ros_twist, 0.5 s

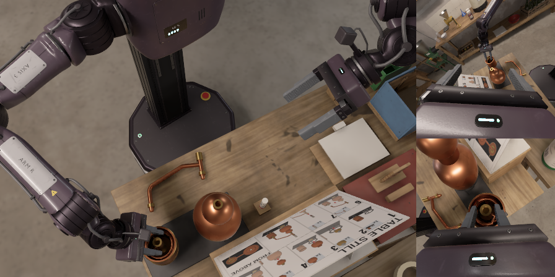R 520 -355 950, 32 44 -84, 81 -59 0, 41. L 536 2 1331, -13 -84 -53, -78 42 -47, 110. Base. Camera 721 -323 2022, -32 21 -93, 56 83 -1

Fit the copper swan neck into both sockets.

right_twist: {linear: {x: -0.011, y: -0.011, z: 0.050}, angular: {x: -0.01, y: 0.00, z: 0.01}}
right_gripper: {position: 0.046}
left_twist: {linear: {x: 0.001, y: 0.000, z: 0.000}, angular: {x: 0.00, y: 0.00, z: 0.00}}
left_gripper: {position: 0.110}
cmd_vel: {linear: {x: 0.000, y: 0.000}, angular: {z: 0.000}}
